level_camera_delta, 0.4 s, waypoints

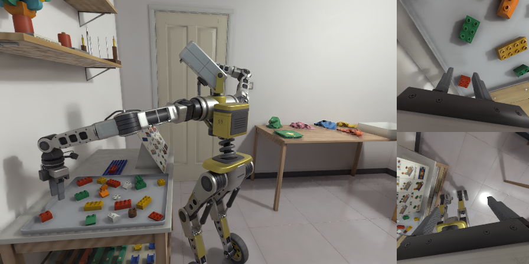R 54 74 1423, 0 100 0, 75 0 66, 110. L -546 431 663, -3 100 -4, 86 1 -51, 44. Base. Camera 503, 0 25 97, 100 -1 0

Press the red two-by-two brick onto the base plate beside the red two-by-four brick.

R500500500 L490512450499512501500
